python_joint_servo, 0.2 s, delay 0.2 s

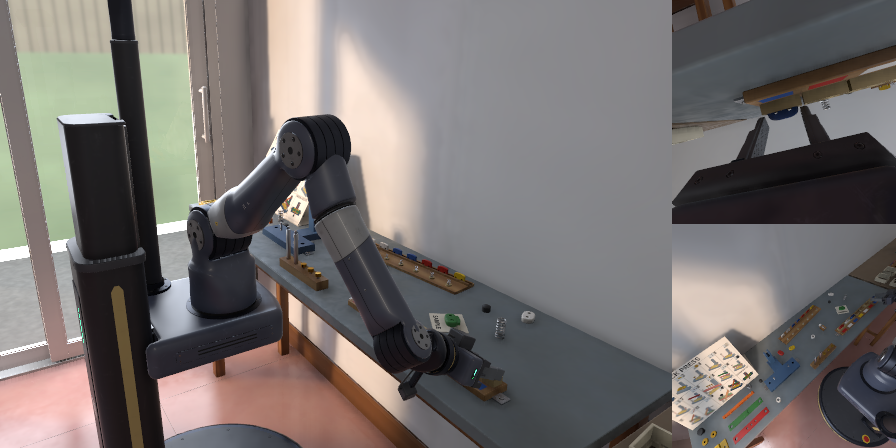R joints 78 59 80 78 62 47, 355 -485 45, 88 0 -48, 0 100 0, 48. Torso joints 413. Base. Camera -295 -988 570, 52 79 -32, 84 -54 2
arm.servo_j([1.369, 1.021, 1.399, 1.363, 1.078, 0.818])
arm.gripper.move(0.048)
torso.move(0.413)
base.move(0.000, 0.000, 0.000)

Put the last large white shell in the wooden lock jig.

arm.servo_j([1.322, 0.963, 1.309, 1.129, 1.106, 0.986])
